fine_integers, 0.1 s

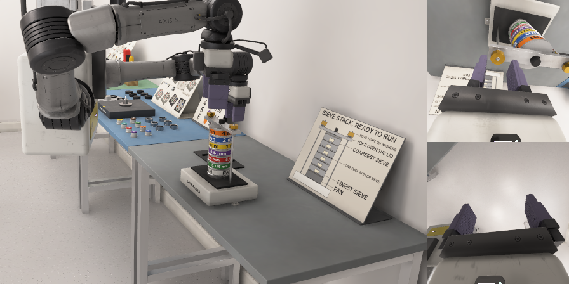R 386 -470 483, 0 0 -100, 0 -100 0, 94. L 529 94 297, 0 0 -100, -32 95 0, 40. Base. Camera 245 -1536 721, 13 95 -30, 99 -12 5
38578,-47030,48299,31416,4,-3,9400,52937,9441,29714,-5019,30992,16,3970,0,0,0

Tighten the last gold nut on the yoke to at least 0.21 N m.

38594,-47020,48312,31416,4,0,9400,53008,9501,34727,-5037,30985,35,3970,3,0,0
